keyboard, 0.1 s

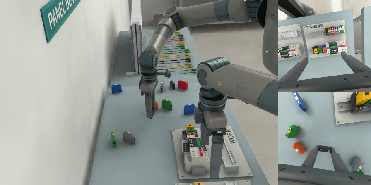R 7 768 1241, 0 100 0, -27 0 -96, 48. L 163 587 693, 0 100 0, 0 0 -100, 128. Base. Camera 834, -3 47 88, 100 6 0

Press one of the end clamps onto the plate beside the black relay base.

R> d19 s12 e8 x10
